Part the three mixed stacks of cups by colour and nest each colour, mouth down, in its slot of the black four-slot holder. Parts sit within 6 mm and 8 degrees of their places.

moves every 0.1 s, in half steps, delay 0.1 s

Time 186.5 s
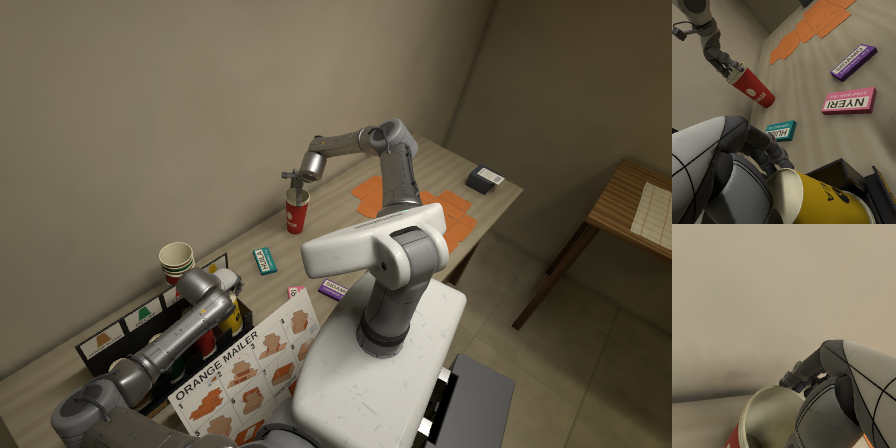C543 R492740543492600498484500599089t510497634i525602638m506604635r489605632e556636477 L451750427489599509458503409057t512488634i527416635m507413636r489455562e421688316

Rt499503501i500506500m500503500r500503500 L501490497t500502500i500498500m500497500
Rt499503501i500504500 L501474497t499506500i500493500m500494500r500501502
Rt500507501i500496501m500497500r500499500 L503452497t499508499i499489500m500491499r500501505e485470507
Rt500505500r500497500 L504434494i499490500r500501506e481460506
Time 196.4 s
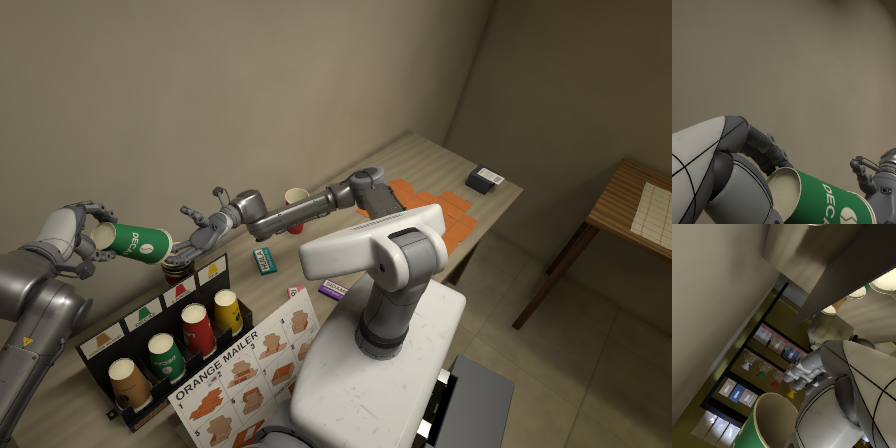C543 R427675421450439438467579449103t509490633i525613635m506612635r488613631e548667474 L409648386523581554529547417050t513484634i526418635m507417635r489455562e403659258

R577512612553482480500e531386515 L543562483480546538500t499492500
R583508609553482482500e529406506 L545568484478548539500t499492500
R584508607555484486500e531422501 L545568484478548539500t499492499
R584510607558484487500e530434497 L547570483478548539500t499492499
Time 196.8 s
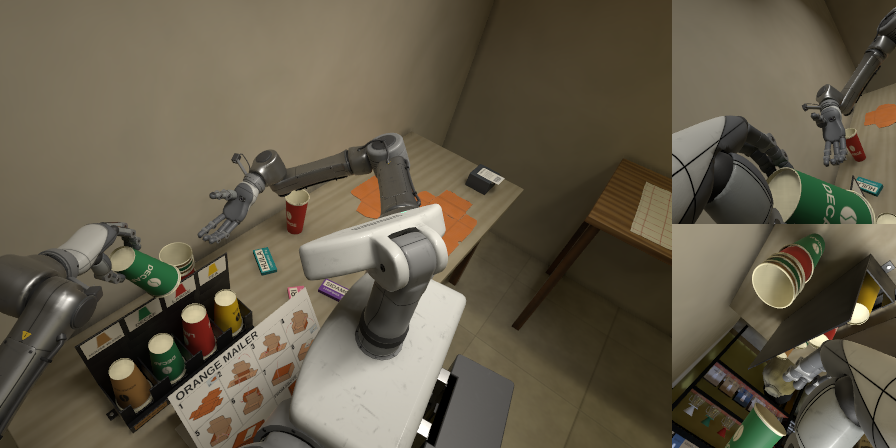C543 R445680446452477415486597481103t509490633i525612635m506613635r488613631e559640477 L418664382512593534485535408050t513484634i526418635m507417635r489455562e402654259

R581510606558486487500e524444495 L545568484480546538500t499492499
R577510606559486489500e522454495 L540572486481542535500t499492499
R572510605559486489500e519460494 L529578491483536530500t499493499
R569512607559486489500e513466494 L514584498488526521500t499493499
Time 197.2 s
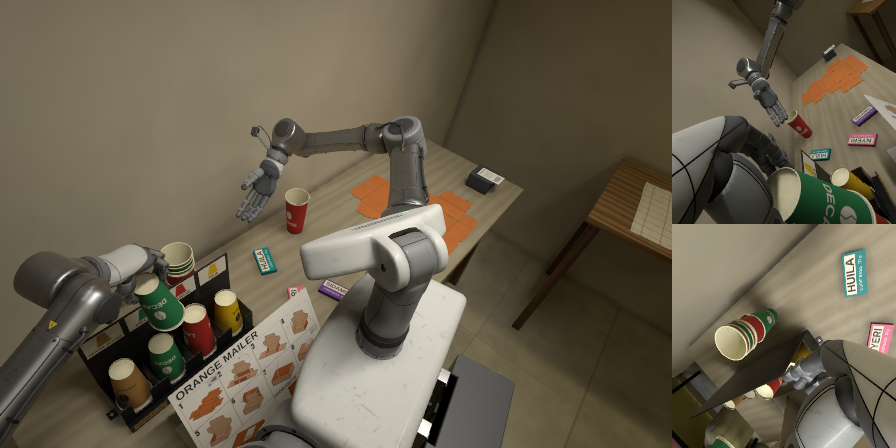C543 R462685468460517410495598521103t509490633i525612635m506613635r488613631e565629476 L426679379495598519449514415049t513483634i526418635m507417635r489455562e401654265

R562514608559488489500e505470496 L500590504492516512500t499493499
R556516608560488486500 L489598509t499493499
R551516611560488486500 L482594513t499493499
R547518613560486486500 L482584513t499493499
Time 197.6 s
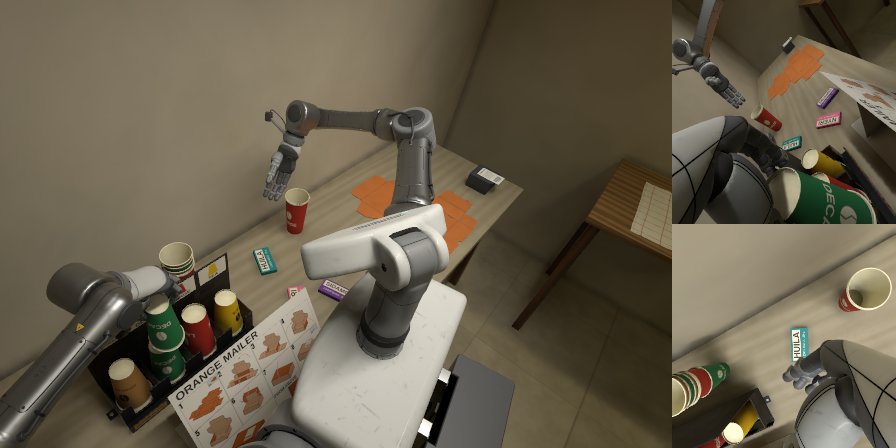C543 R476690492470555422500582558103t509490633i525612635m506613635r488613631e568624475 L425699381489598515440505420049t513483634i526418635m507417635r489455562e402664269

R543520612559486489500 L486566508t499493499
R537524615559486489500 L492546506t499493499
R535524616559484489500 L496524502t499493499
R533526615557484489500 L499508498t498493499
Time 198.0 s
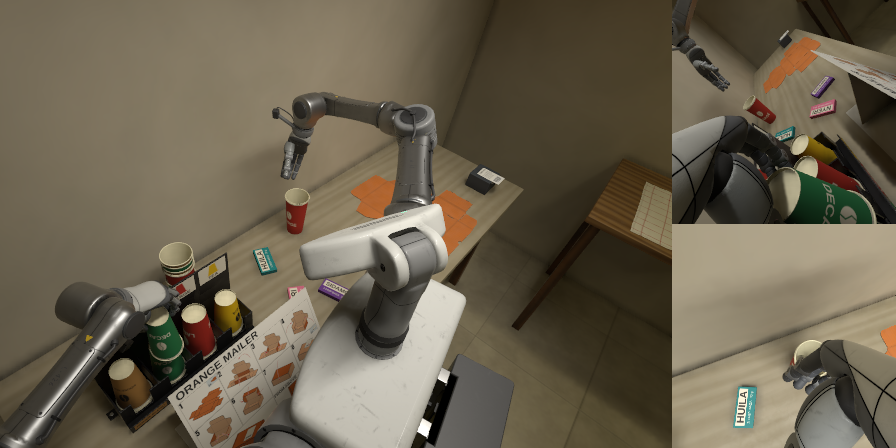C543 R484696515481581444499557582103t509490633i525612635m506613635r488613631e567623475 L422711383489598515440506420049t513483634i526418635m507417635r489455562e404669270

R528534604554484493500 Lt498493499i499504500
R523548584548484495500 Lt498493499
R518568558541486499500e489520505 L501498497t498493499
R510588531533490500500e483524506 Lt498493500
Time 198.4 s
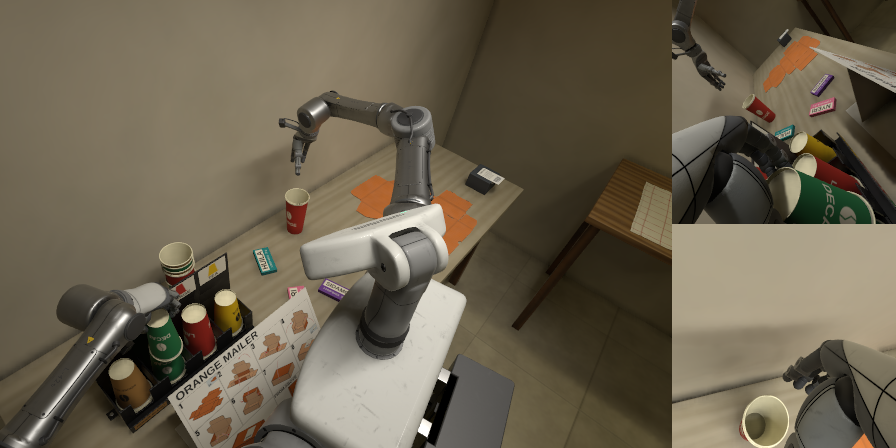C543 R491704538492597475491524597103t509490633i525612635m506613635r488613631e566625475 L422713383489598515440506420049t513483634i526418635m507417635r489455562e404670269

R502596510525492502500 Lt498493500
R497594499521494502500 Lt498493499
R498578495517496503500 Lt498493499
R496554491511496504500 Lt498493499
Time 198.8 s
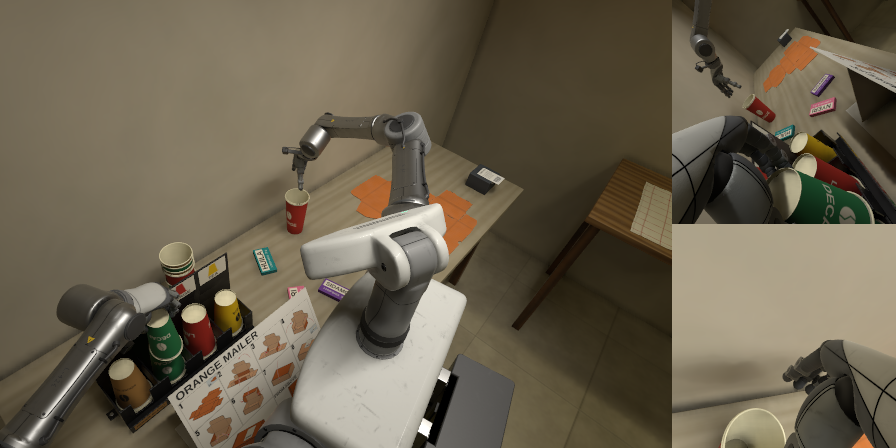C543 R492725543492600495485504599103t509490633i525612635m506613635r488613631e563632477 L422713383489598515440506420049t513483634i526418635m507418635r489455562e404670269

R499528494505498502500 Lt498493499
Lt498493499
R502500495 Lt498493499
Lt498493499
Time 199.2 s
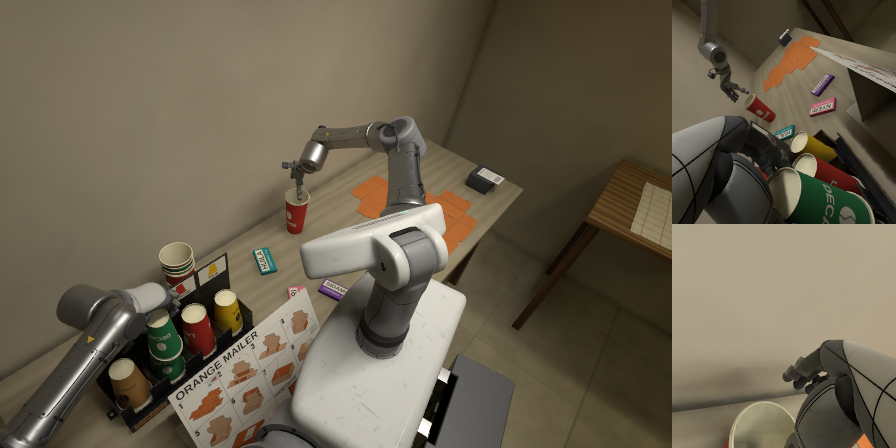C543 R492731543491600498484501599103t509490633i525612635m506613635r488613631e562633477 L422712383489598515440506420049t513483634i526418635m507418635r489455562e404670269

Lt498493499
Lt498493499
Lt497493499
R501496497 Lt497493499
R499494498 Lt497493499
Lt497493499
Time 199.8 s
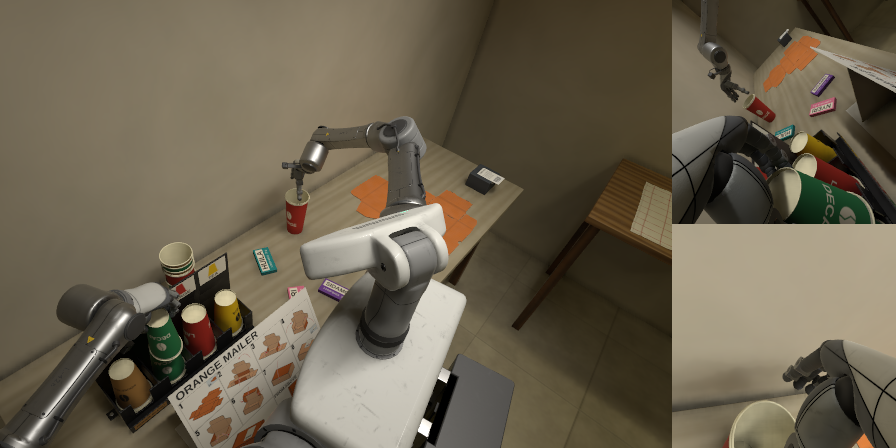C543 R492731543491600498484501599103t509490633i525612635m506613635r488613631e562633477 L422713383489598515440506420049t513483634i526418635m507418635r489455562e404670270

Lt497493499m500502500
Lt497493499
R503498497 Lt497493499
R503506497 L496502502t497493499
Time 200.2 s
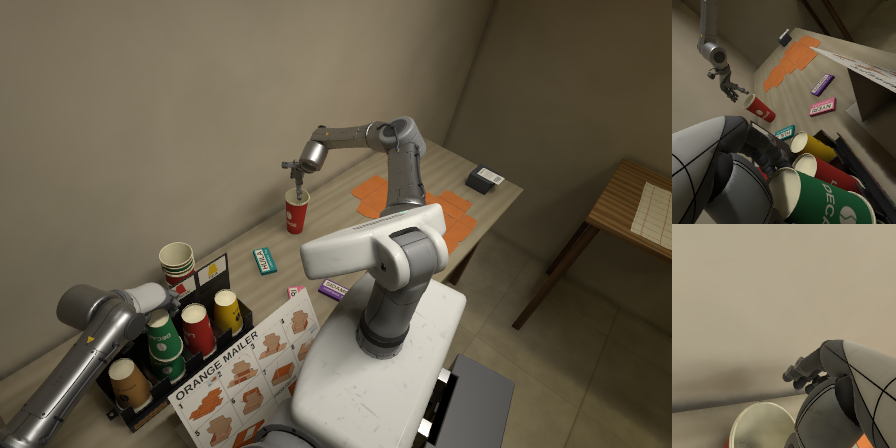C543 R492731543491600498484501599103t509490633i525612635m506613635r488613631e562633477 L422713383489598515440506420049t513483634i526418635m507417635r489455562e404670270

R505516496502500499500 L490504507498500501500t497493499
R502530495 L482510513497500499500t497493499
R502536495 L477516517497500499500t497493499
R501538497 L482534513497500499500t497493499
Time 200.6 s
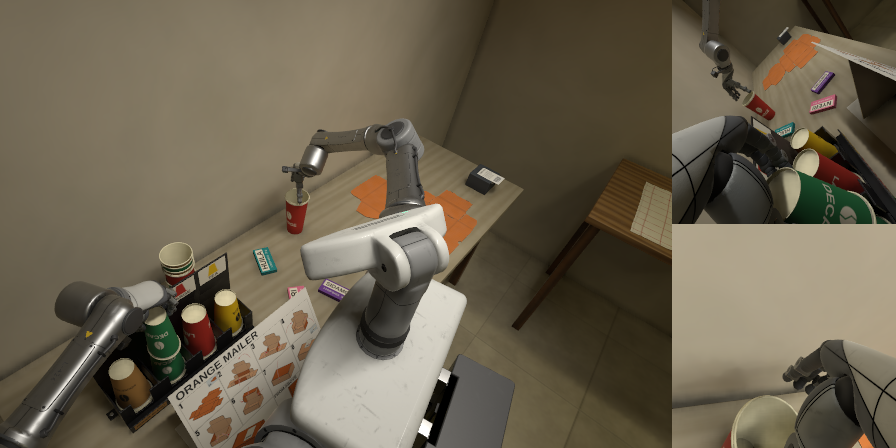C543 R492737543492600498484500599103t509490633i525612635m506613635r488613631e560636477 L418715386490599514440505420049t513483634i526418635m507417635r489455562e404671273

R503534497 L490550507t497493499
R502524495 L496562500t497493499
R500514496 L501566497t497493499
R503506497 L502570495t497493499
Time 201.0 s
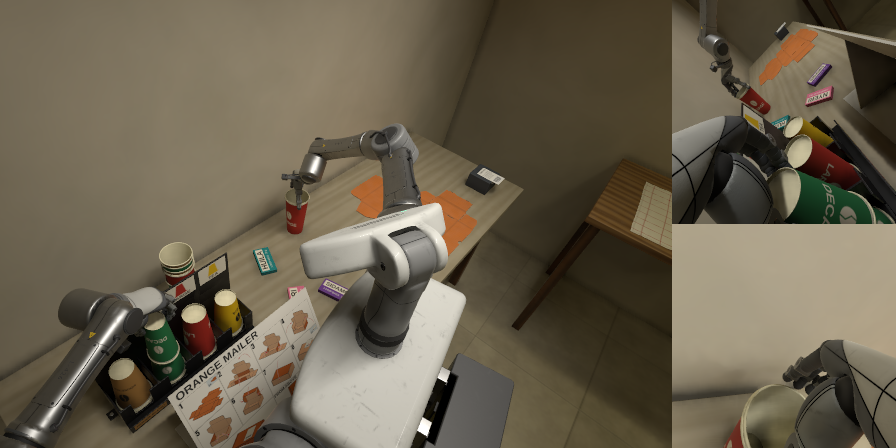C543 R492743543492600498484500599103t509490633i525612635m506613635r488613631e558640478 L417727387490599513440504420049t513483634i526418635m507417635r489455562e406677275

L503570497t497493499
L501568497t497493499
L501568497t497492499
L501554497t497491499
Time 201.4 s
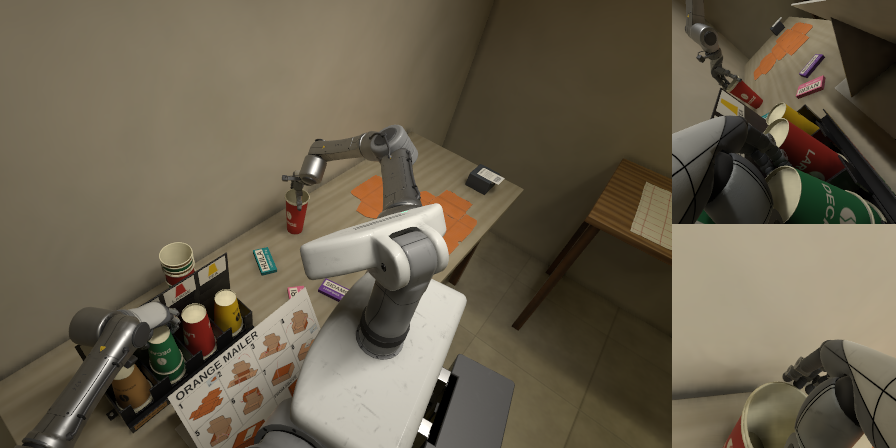C543 R493743543492600499484500599103t509490633i525612635m506613635r488613631e558640478 L417742387490599513440504420053t513486634i526417636m507416636r489455562e410684275

L501542497t497490499i500505499
L500528496t498490499
L500516496t498489499
L501506497t498489499
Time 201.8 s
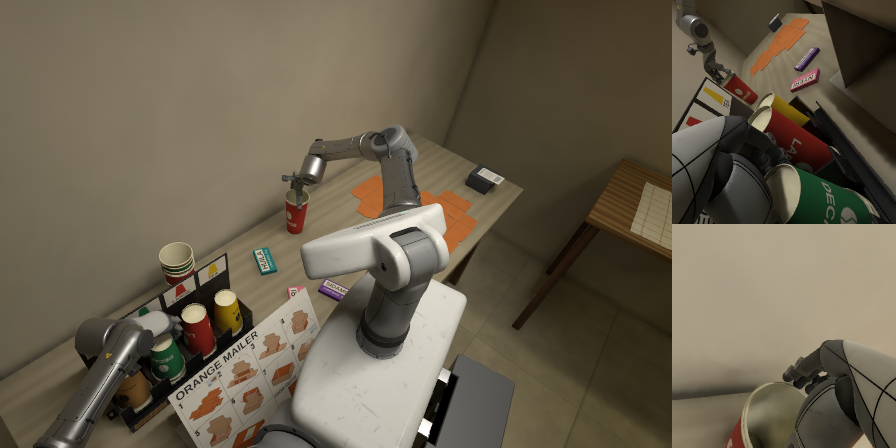C543 R493743543492600499484500599103t509490633i525612635m506613635r488613631e558640478 L417748387490599513440504420056t512487634i526415635m507415636r489455562e411688275

Lt498489499
Lt498489499
Lt498489499
R500498496t501504501i500499500m500498500r500499500 Lt498491499i499505499m500503499
R498500496t501507501i500495501m500494501r500495500 L501500497t499497500i500502500m500501500
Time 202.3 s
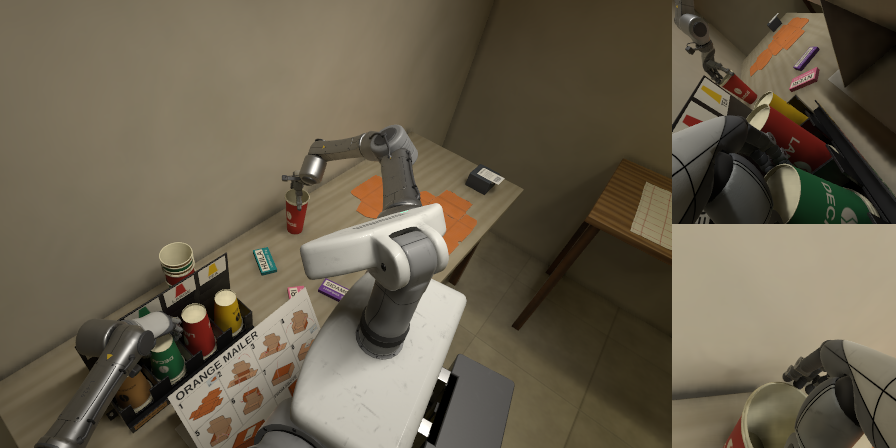C543 R493743543492600499484500599103t509491633i525612635m506612635r488613631e558640478 L417749387489599513440504420056t512488634i526415635m507415636r489455562e411688276

Rt502510500i500493500m500491500r500492500 Lt500501500i500499500m500499500
Rt502510500i500491500m500490500r500490500
R500498496t501504500i500491500m500496500r500490500 Li500499500m500499500
Ri501500500m501500500r500495500 L501494497t500501500i500499500m500499500
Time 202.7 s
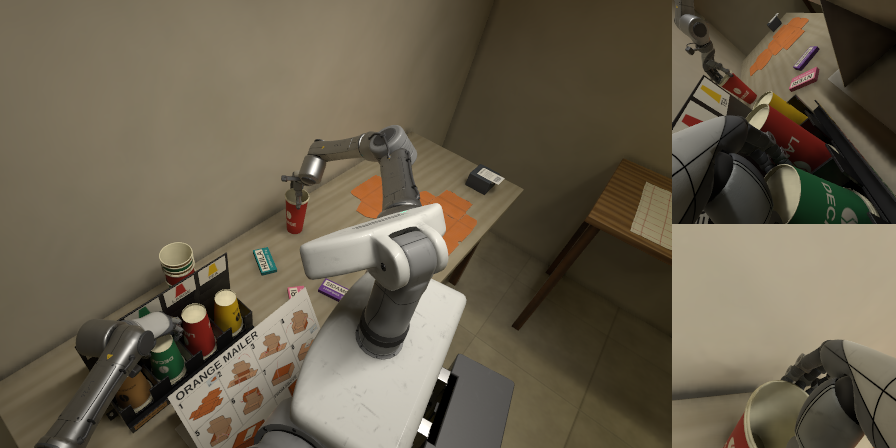C543 R492744543492600499484500599086t510500633i525602635m506603635r488601631e557640478 L417749387489599513440504420060t512490634i527414635m507414636r489455562e411688276

Rt500507501i500500501m501500500r500497500 L501490497t500502500i500497500m500497500
Rt501511501i500498501m500498500r500499500 L501474497t499506500i500493500m500493500r500501502
Rt500508501i499496501 L503454497t499507500i499490500m500490500r500501505
Rt500507500i499495500 L506436493t499505500r500501506
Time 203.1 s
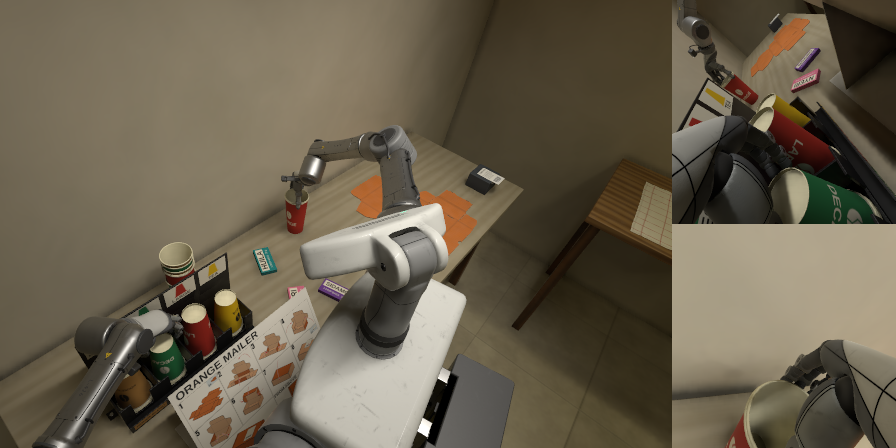C543 R492744543492600499484500599085t511502634i525604636m507603635r488600631e557641478 L417744387489599513440504420073t511495634i526406635m507406636r489455565e410686275

Rt500506500r500498500 L508428490t500501500m500496499r500501506
Rt500506500 L510434489
Rt500506501i500497501 L508450490
Rt499506501 L506472493r500500501
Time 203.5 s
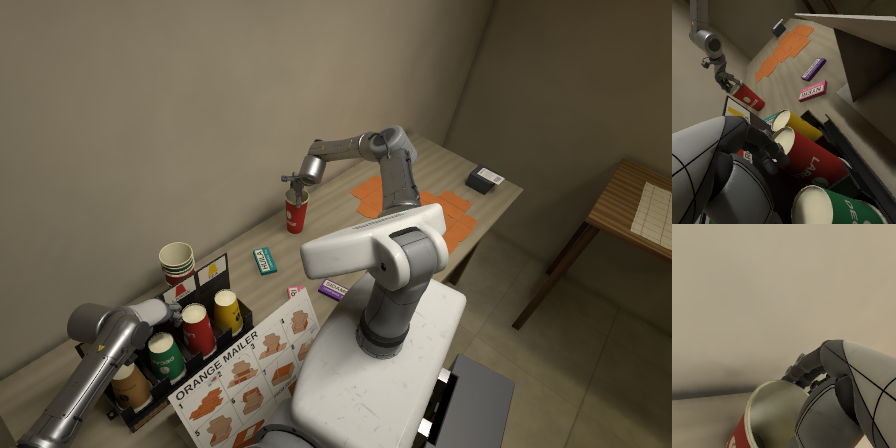C543 R492744543492600499484500599084t511503634i525603635m506603635r488599631e557641478 L418732386489599513440504420077t511496634i526403635m507402635r489456570e408681273

R501494497t499506501 L503488497
R501486497t499506500
R500474496t499506500
R502456495t499506500
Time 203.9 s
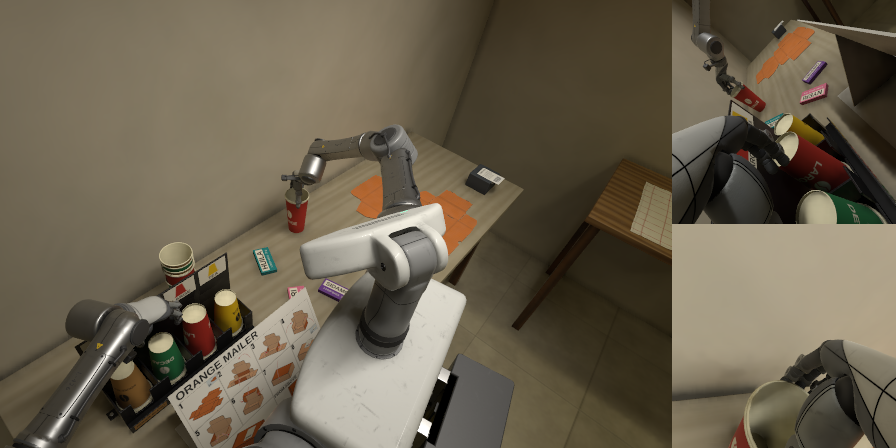C543 R492743543492600499484500599084t511503634i525603636m506603635r488599631e558640478 L419730386489599513440504420077t511496634i526403635m507402635r489456571e407679273

R503440497t499506500
R500440496t499505500r501498500
R500454496t499505500
R500474496t499506500i499495500m500497500
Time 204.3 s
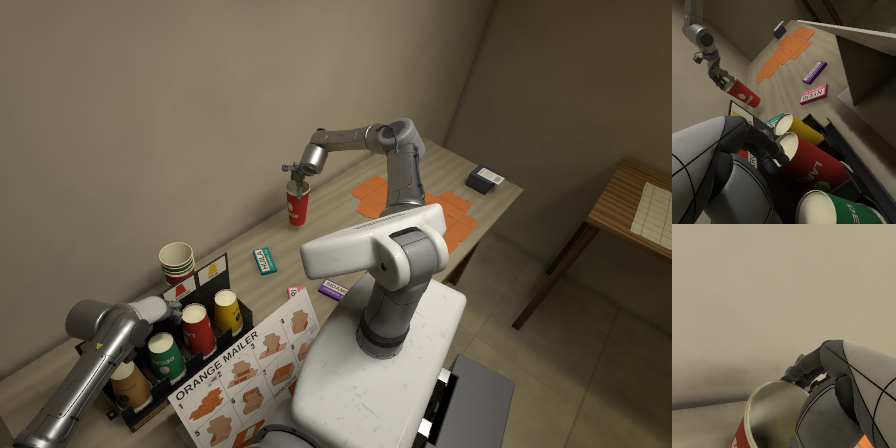C543 R492731543492600499484500599083t511503634i525603636m506602635r489598631e562633477 L419730386489599513440504420077t511496634i526403635m507402635r489456571e407679273

Rt499507500
Rt499507500i499496500
Rt499507500m501498500
Rt499507501r500498500
R503490497t499507501 L503492497t500503500i500496500m500497500
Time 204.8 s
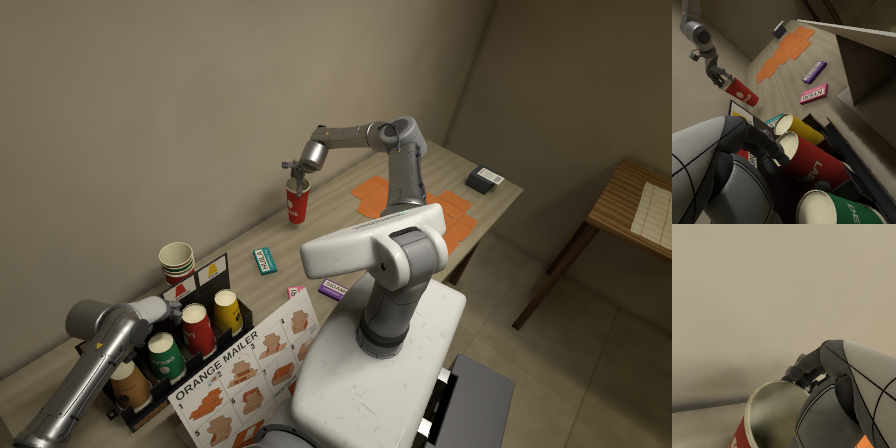C543 R492730543492600499484500599082t511503634i525602635m507602635r489598631e562633477 L419730386489599513440504420077t511496634i526403635m507402635r489456571e407679273

R501478497t499507501 L504482494t499506500i500493500m500493500
R500456496t499507500 L507462492t499509500i500490500m500490500
R500430496t499507500e513468494 L512436488t498510499m500489500
R503402497t498507500e520456491 L514410487500498500500t499508499i500493500m500492500
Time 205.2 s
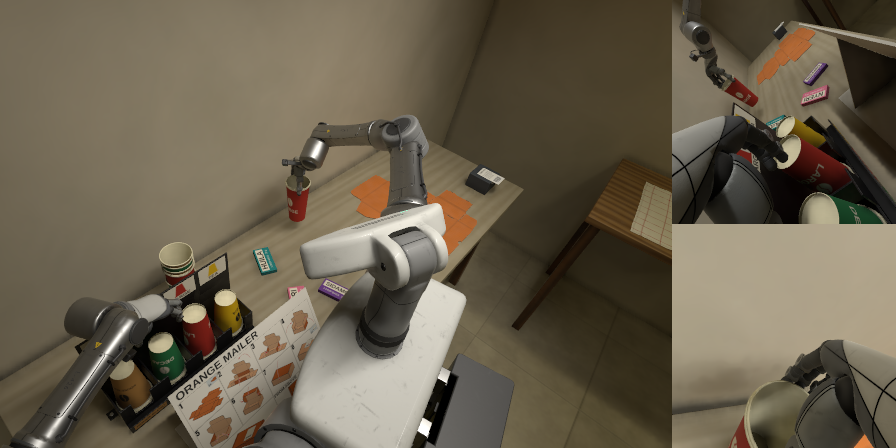C543 R492725543492600499484500599082t511503634i525602635m507602635r489598631e565629476 L420725385489599513440504420095t510504634i526393635m507393635r489456571e406675272

R502384495t498507500 L511392486503492497500
R502372495t498507500 L504382485507484492500e485444482
R500370496t498507500 L492380488511474486500
R499372494498500501500t498507500 L482382490516464482500
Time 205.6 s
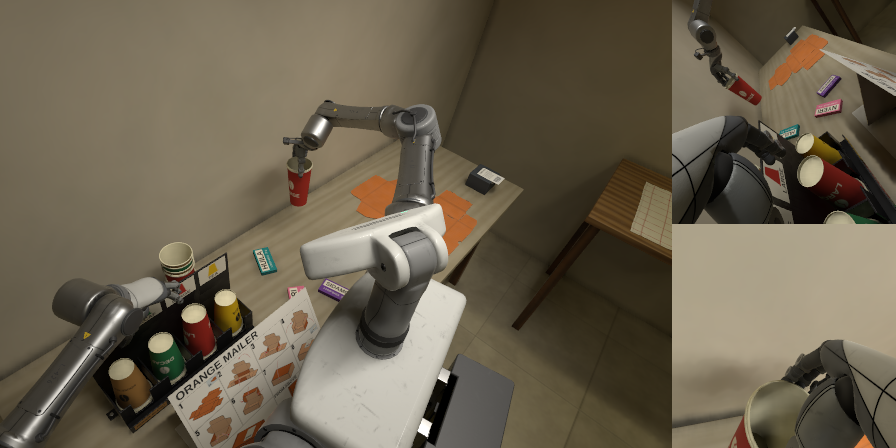C543 R492701543491600499484500599082t511503634i525602635m507602635r489598631e572619473 L421702383491598516447509416104t509510633i526388635m507387635r489456571e403664267

R495380489496500500500t498507500 L476384491520458477500
R487396477488504499500t498506500 L470384492524454476500
R476420458479508497500t498506500 L465384492523454474500
R464446435466510493500t498507500 L463382491523458470500
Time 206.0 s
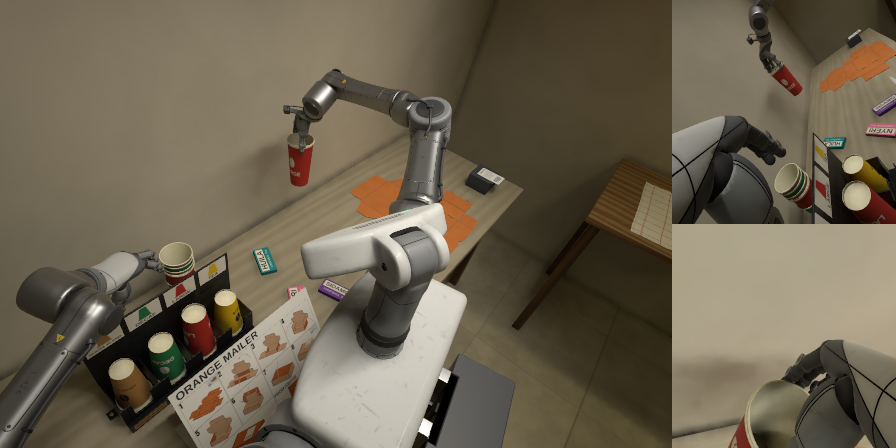C543 R491678540491599493486505599082t511503634i525602635m507601635r489598631e573614472 L416677382501596528478528407104t509510633i526388635m507387635r489456571e403660259

R453472416455514494500t498507500 L459380488523462468500
R445490404447518494500t498507500 L456382485522466466500
R442498397445518494500t498507501i500497501 L456380485521468464500
R443498394444518497500t498507501 L459386483519470465500
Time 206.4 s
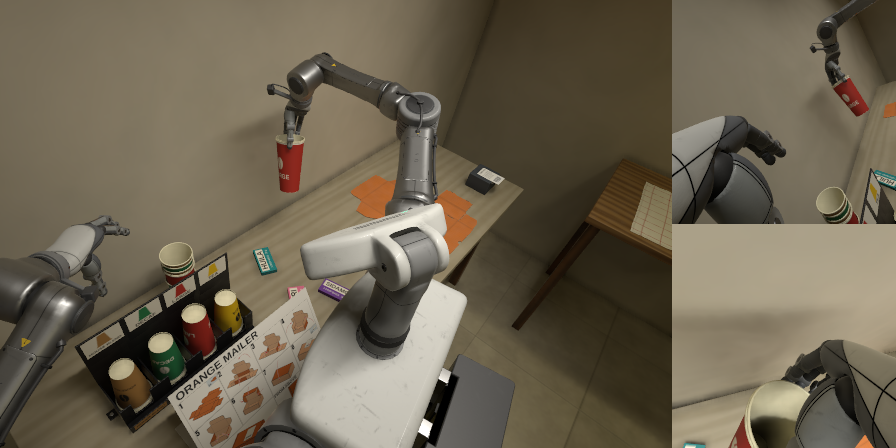C543 R481672521492592462497538593082t511503634i525602635m507601635r489598631e561615474 L408652381513589544511543410104t509510633i526388635m507387635r489456571e403655255

R445500393443520500500t498507500e437516507 L464396484516472468500
R446502395442520502500t498507500e443520506 L474418486513478476500
R446502395443518504500t498507500 L482444490509486485500
R447504392443518506500t498507500 L490468493505492491500
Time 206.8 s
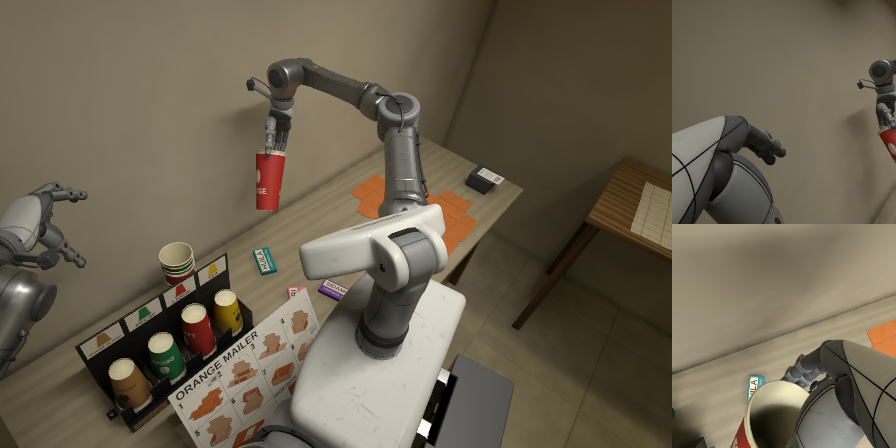C543 R470671501486574434507567574082t511503634i525602636m507601635r489598631e554617475 L402634379522581555534547418104t509510633i526388635m507387635r489456571e403651254

R446506391443520506500t498507500
R447506392442520509500t498506500
R446506391442520513500t498506500
R447506388443520515500t498506500e496544506 L501498497
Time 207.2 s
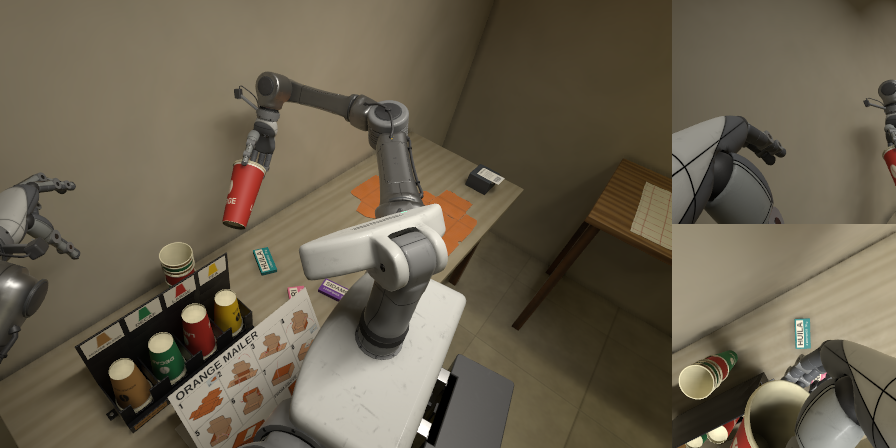C543 R456670476471537412509593536082t511503634i525602636m507601635r489598631e550626477 L400630379523579557539547421104t509510633i526388635m507387635r489456571e403650254

R449508387445520514500t498506500m499498500
R449508387446520516500t498506500
R446508386446520520500t498506500m500498500
R445508384446520522500t497506500
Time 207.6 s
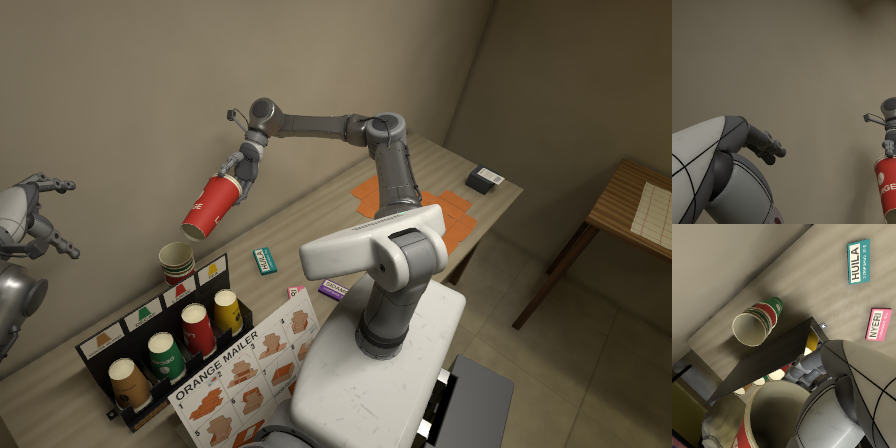C543 R445670456459503409502600502082t511503634i525602636m507601635r489598631e551633477 L400630379523579557539547421104t509510633i526388635m507387635r489456571e403650254

R445508384446522522500t497506500e491586500
R444508383447522524500t497506500e484602494
R445510380448522526500t497506500e474622486
R448510385453520526500t497506500
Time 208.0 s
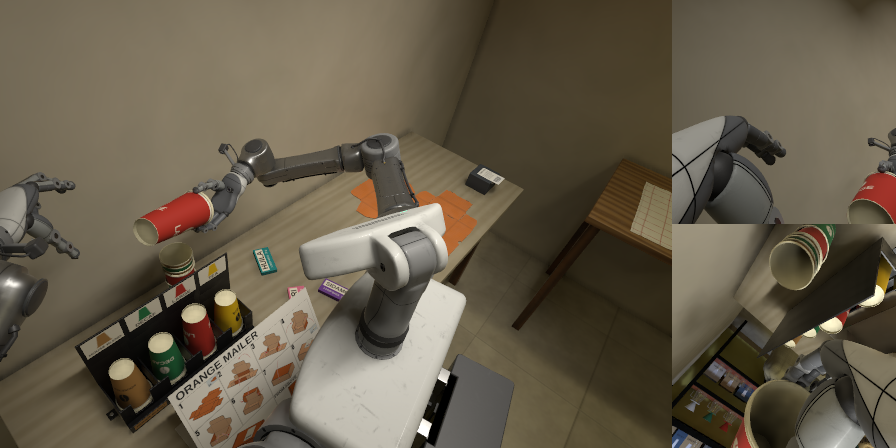C543 R431669430450458424480591463082t511503634i525602636m507601635r489598631e549656477 L400630379523579557539547421104t509510633i526388635m507387635r489456571e403650254

R453508398458518524500t497506500
R463506418465516520500t497506500
R474504444475512513500t497507500i500495500m500497500
R487504466485508507500t497507500
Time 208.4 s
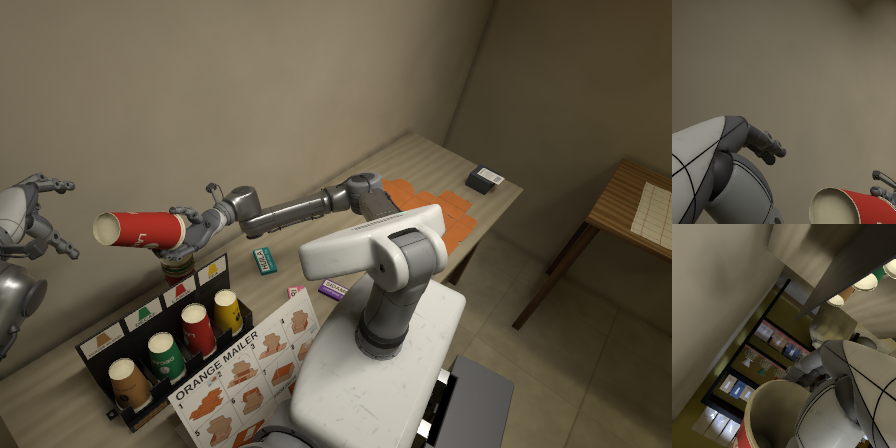C543 R421668412453431445460573444081t511504634i525602636m507601635r489597631e543682469 L400630379523579557539547421104t509510633i526388635m507387635r489456571e403650254

Rt497507500
Rt497508500i499497500r500498500
Rt497508500
Rt497507500
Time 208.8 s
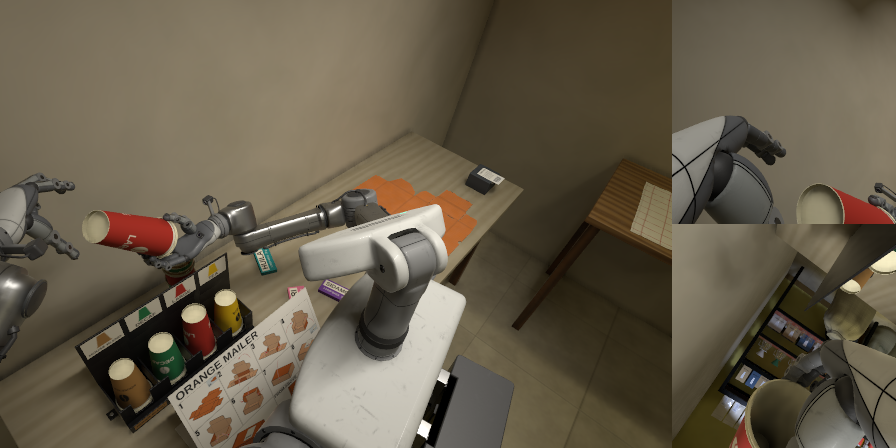C543 R420669410452428449458570442081t511504634i525601635m507601635r489597631e543685467 L400630379523579557539547421104t509510633i526388635m507387635r489456571e403650254

R501498497t497507500
Rt497507500 L504500498t501496501i500504501m500502500
Rt497507500 L512506501500496500500t501493501i500507501m500505500
Rt497507500 L520514506500492500500t501491500i500509500m500508500
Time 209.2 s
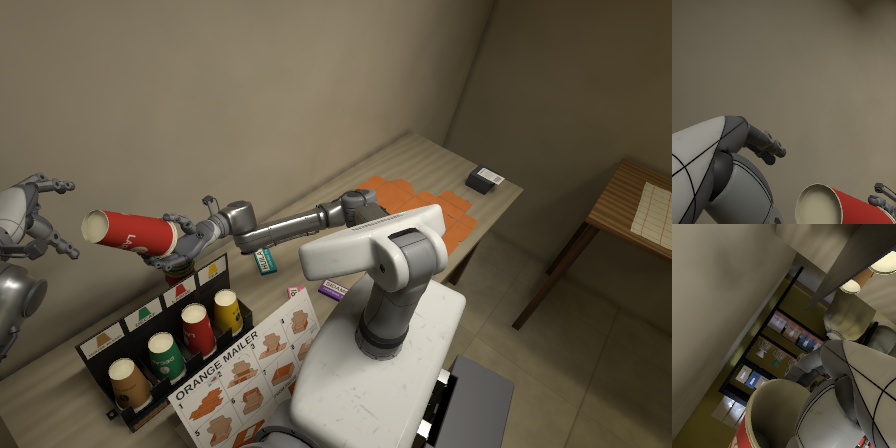C543 R420669410452428449458570442081t511504634i525601635m507601635r489597631e543685467 L400630379523579558539547421102t509508634i526391635m507389635r489456571e403650254

Rt497507500 L530524513498490501500t502491500i500510500m500510500
Rt497507500 L533532520498490501500t502490500i500510500m500510500
Rt497507500 L530536523t502490500i500510500m500510500
Rt496507500 L524534524t502490500i500510500m500510500
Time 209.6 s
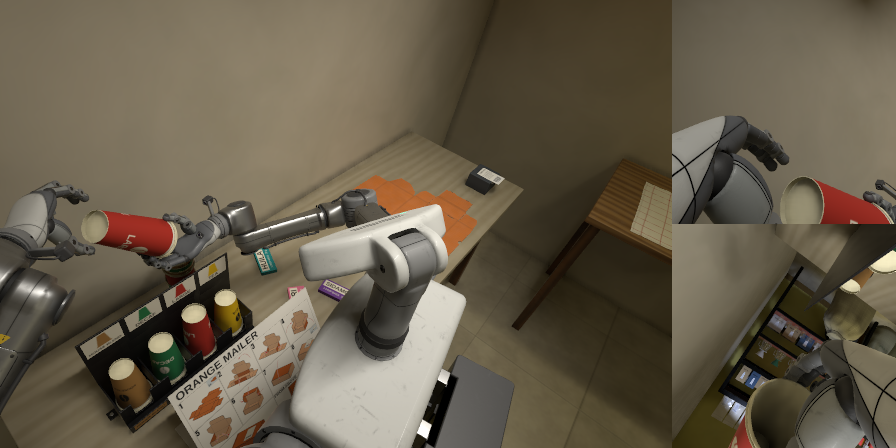C543 R420669410452428449458570442081t511504634i525601635m507601635r489597631e543685467 L405635382519579558544546423080t511497634i526402636m507400635r489456571e403653256

Rt496507500 L516526521t502490500i500510500m500511500
Rt496507500 L513516514t502491500i500505500m500511500
Rt496507500 L509508505t500501500i500499500m500501500
Rt496508500i500495501m500496500 Lt500496500i500502500
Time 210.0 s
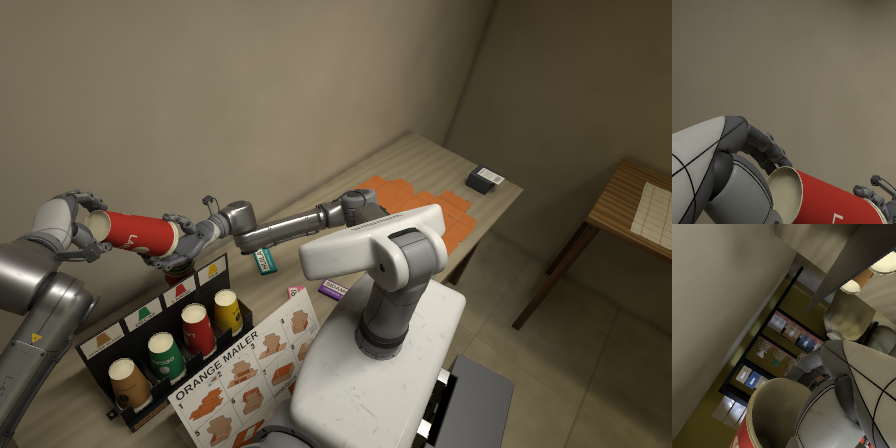C543 R420669410452429449458570442079t511505634i525600635m507601635r489597631e543685467 L408641386518579558545546423059t512488634i526413636m507412636r489456571e402659261

Rt496508500r500498500 Lt500492500i500504500m500501500r500500497
Rt496508500m500496500 L502500499t500493500m500503500
Rt496508500 Lt500493499i499505499m500504499r500500497
Rt496508500 Lt500493499m500505499r500500497
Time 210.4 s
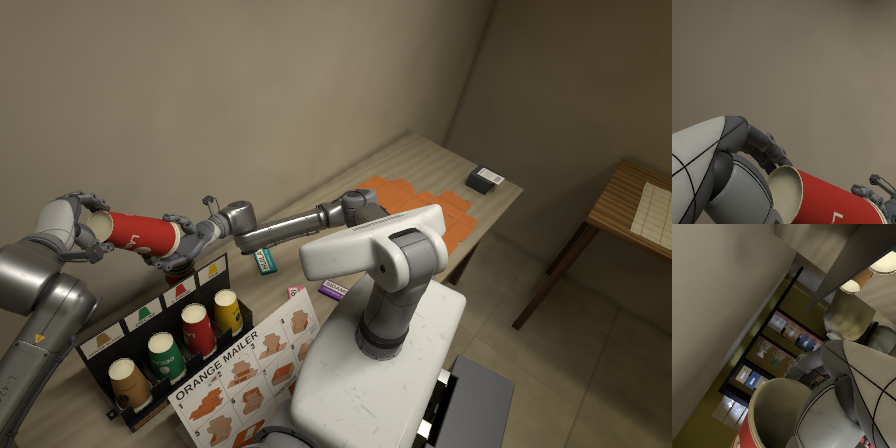C543 R420669410452429449458570442078t511505634i525600636m507600635r489596631e543685467 L408641386518579558545546423059t512487634i526412636m507411636r489456568e403659261

Rt496508500 Lt500493499m500504499r500500497
Rt496508500 Lt500492500r500500497
Rt496508500
Rt496508500 Lt500492500r500499498
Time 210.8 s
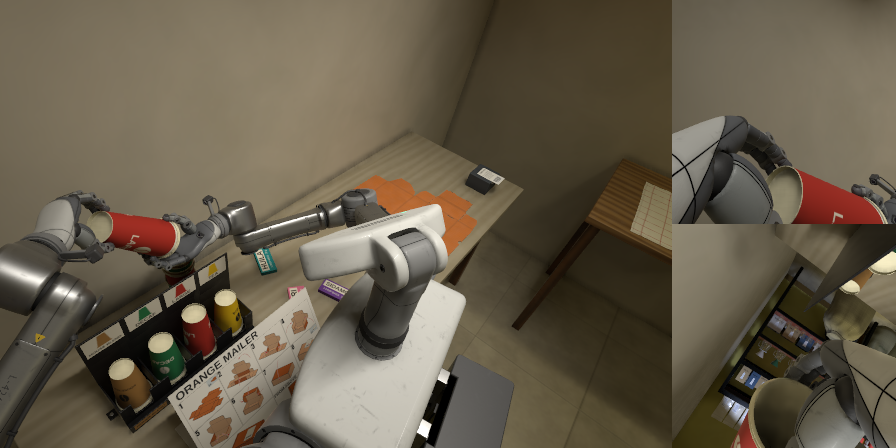C543 R420669410452429449458570442079t511505634i525600636m507600635r489596631e543685467 L408641387518579558545546423058t512487634i526413635m507412635r489456565e403659261

Rt497506500i499497500m500497500
R501494497497500503500t499502500i500499500m500499500r500499500 L502492499499500503500
R498492496495500504500t500499500i500501500m500501500r500501500 L502484504495498504500t500492499r500499499
R494486496490500507500 L502474508490498507500
R491480495484500509500i500501500m500501500r500501500 L504462514486500508500t500493500
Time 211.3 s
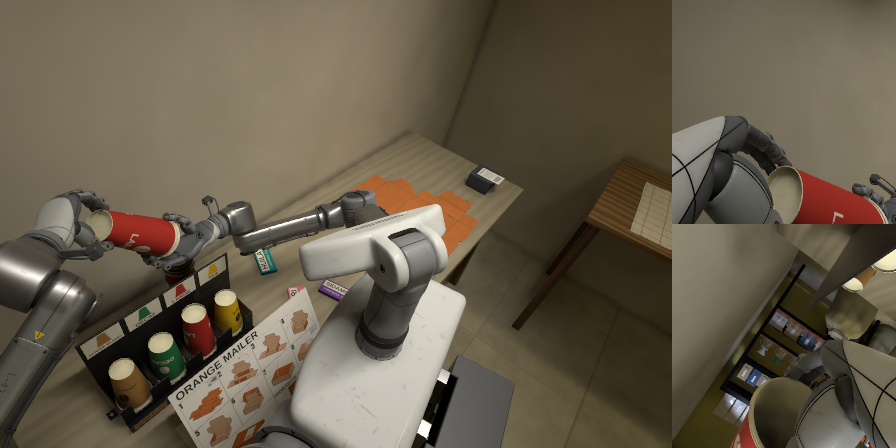C543 R420668410453427450457568441081t511504634i525600635m507601635r489596631e542686466 L408640387517580557544545423058t512487634i526413635m507412635r489455563e402657262

R489476494481500511500t500499500i500501500m500501500r500502500 L504454518483500510500t500493500
R488474492481500511500t500498500i500502500m500503500r500503500 L502450519481500511500t500492500
R488472492481500511500t499492500i500506500m500506500r500508500e471530476 L504452518482500513500t500492499
R488474492483500510500t499492500i499507500m500504500r500508500e473528475 L505456515483500512500t500492499
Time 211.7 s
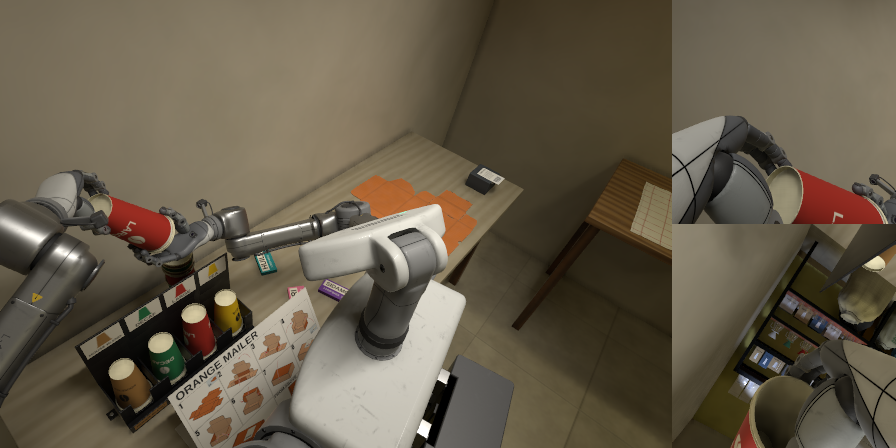C543 R417663410460417460452556432086t511501633i526604635m507604635r489600631e537695460 L408631391511589545541538417058t512487634i526413635m507412635r489455562e399640272

R491480495486500508500t499496500i499504500e477522480 L505466511487500510500t500492499
R496488495492500506500e484516483 L503476507492500506500t500492500i500504500
R500494496t500501500i500499500 L500484500t500492500
Ri500497500 L499484494t500493500
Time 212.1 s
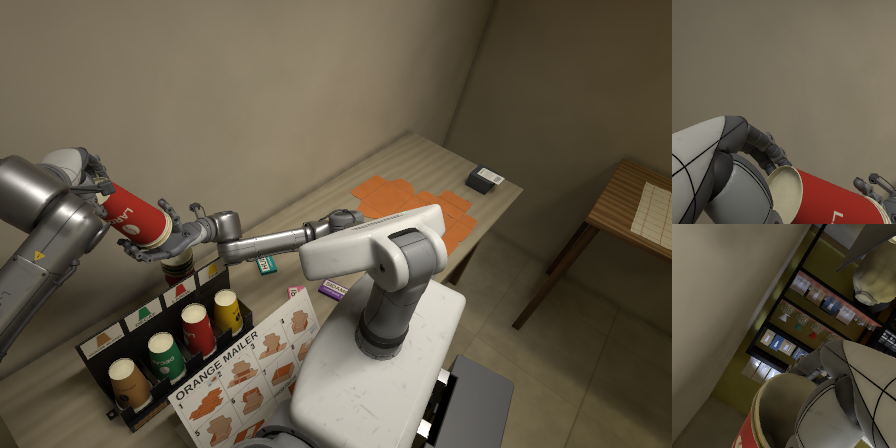C543 R415659409465412467449547428097t510495633i525609635m507607635r488607631e534698457 L408625393505593537539533414058t513486634i526413635m507412635r489455562e399632277

Rt500505501m499499500 L497478488t500493499
Rt500508501i500497501m499497500 L496472486t500493499
Rt500506501r500495500 L493468485t499493499
Rt500502500 L493468485t499494500
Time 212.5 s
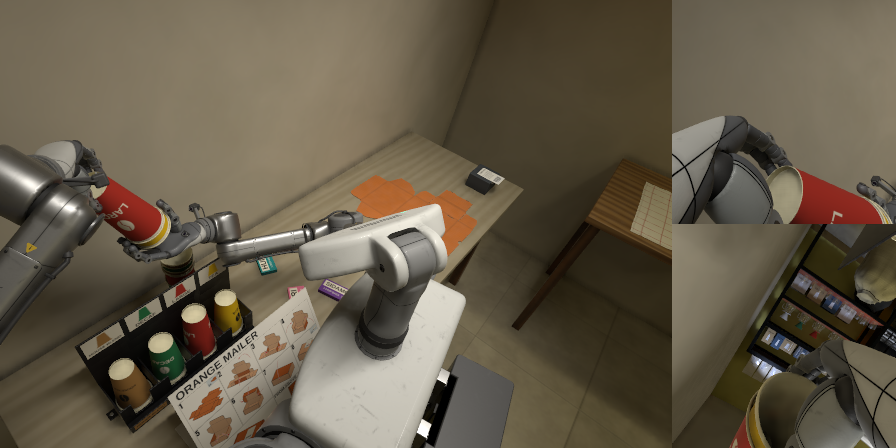C543 R415659409465412467449547428090t510500634i525607636m506605635r488606631e534698457 L407621391505593538539533414056t513485634i526414635m507412635r489455562e400629275

Rt499500500i500499500r500496500 L496474486t499494500
L499482489t499493500i500505500m499504500
Rt499500500 L501490493t499493499
Rr500499500 L501494497t499492499
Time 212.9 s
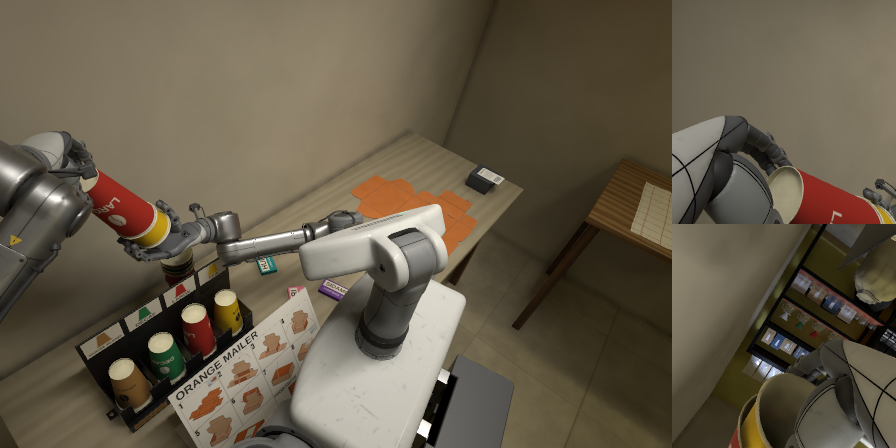C543 R415659409465412467449547428090t510499634i525607636m506604635r489601631e534698457 L406616389505592538539533414056t513485634i526414635m507413635r489455562e400627275

Lt499492499
Lt499493500
Rt499499500 Lt499493500
Lt499493500
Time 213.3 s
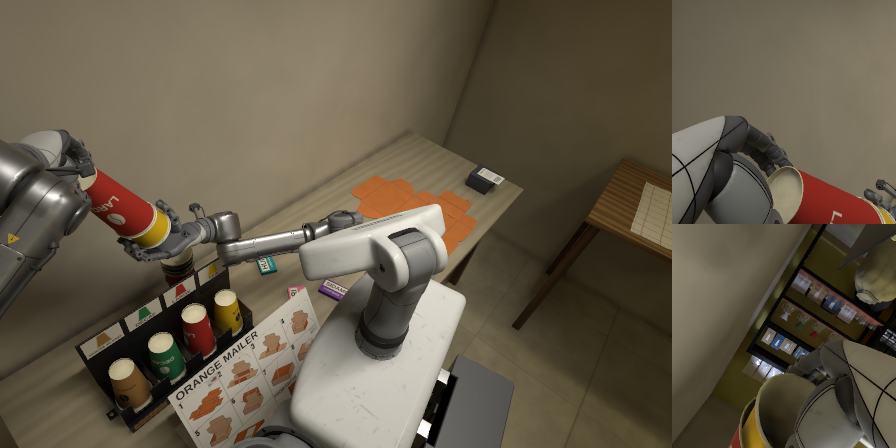C543 R415659409465412467449547428090t510499634i525606636m506604635r489601631e534698457 L406616389505592538539533414054t513485634i526415636m506414635r489455562e400627275

Lt499493499
Rt500501500 L504500498t499493499
Lt499494499m501502500
Lt498494499
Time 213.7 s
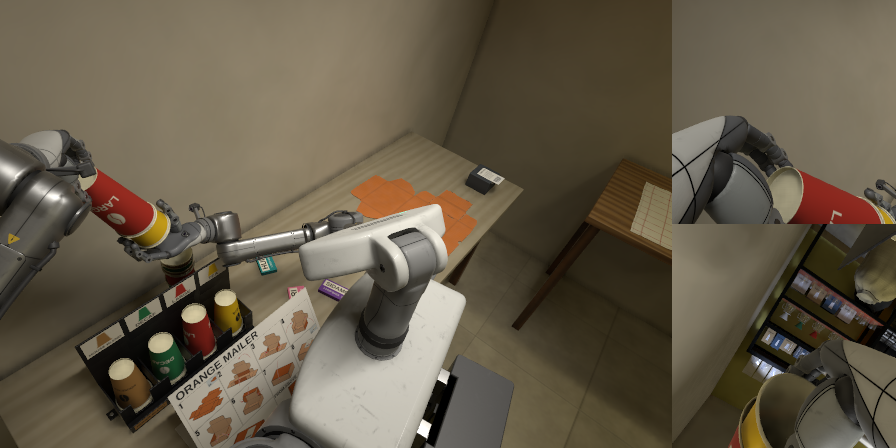C543 R415659409465412467449547428091t510498634i525606636m506604635r489601631e534698457 L406616389505592538539533414053t513484634i526415636m506414635r489455562e400627275

Rm500501500 Lt498494499
Lt499493499i499505499m500504499
Rt500504500i500498500m500499500 Lt498493499
Rt500507500i500497500m500498500 Lt498493499
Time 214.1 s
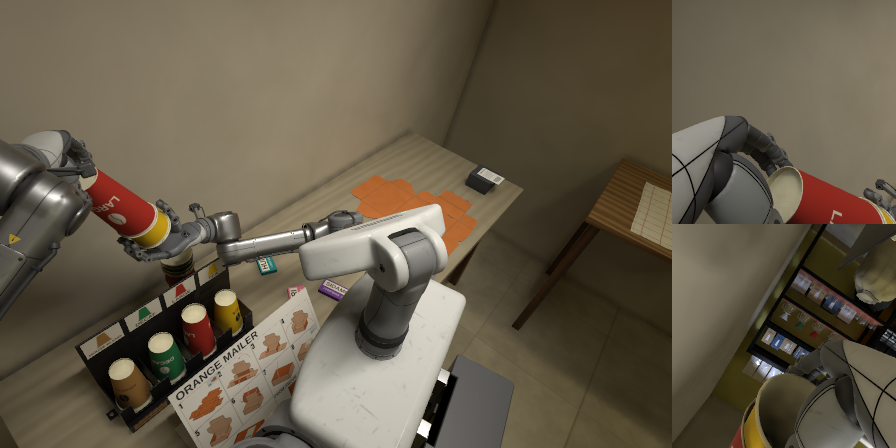C543 R415659409465412467449547428090t510498634i525606636m506604635r489601631e534698457 L406616389505593538539533414053t513484634i526416635m507414635r489455562e400627275

Rt500506500 Lt498492499
Rt500505500i500496500m500497500r500498500 Lt498492499
R504498498t499504500i500494501m500496500r500497500 L503494497t498492499
R504502498t499504500m500496500r500496500 L501488493t498492499
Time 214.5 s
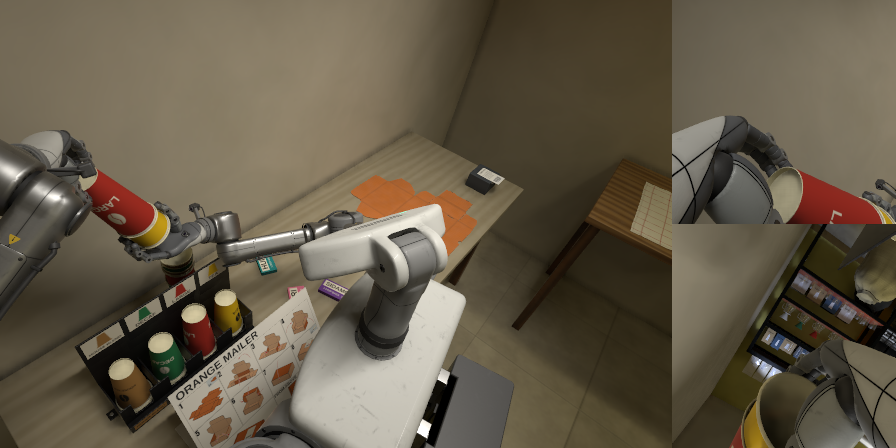C543 R415659409465412467449547428080t511505634i525602636m506600635r489599631e534698457 L406616389505593538539533414052t513484634i526416635m507415635r489455562e400627275

R504506500t499505500i500495500m500497500r500497500 L499478487t498492499
R505510502t499505500r500498500 L494464483t498493499i500504500
R506512504t499506500i499496500m500497500r500498500 L493452479t498493499
R507516506t499506500i499496500m500496500r500497500 L491446476t498493499
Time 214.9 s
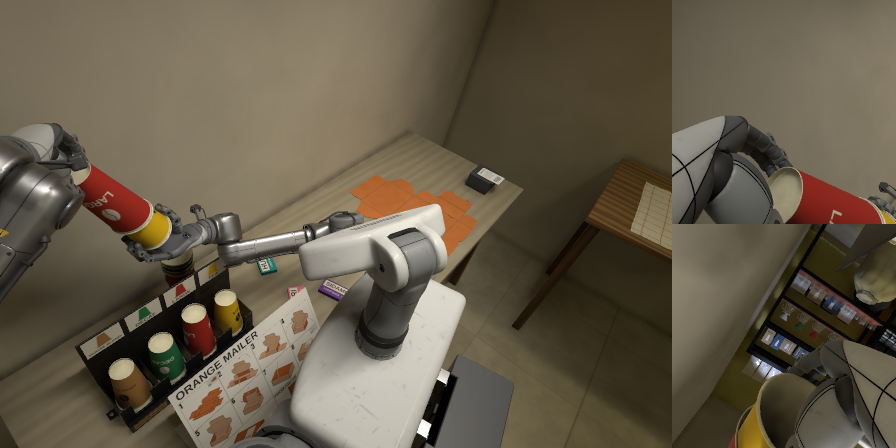C543 R416661410465412467449547428076t511507634i525599636m506599635r489596631e535699457 L405611387505593538539533414052t513483634i526416635m507415635r489455562e400624274

R508516507t499506500i500496500m500495500 L491446476t498493499
R505516506t498506500r500497500 L491448476t498493499
R504514505t498506500r500498500 L494456481t498493499
R505510502t498506500 L495468485t497493499
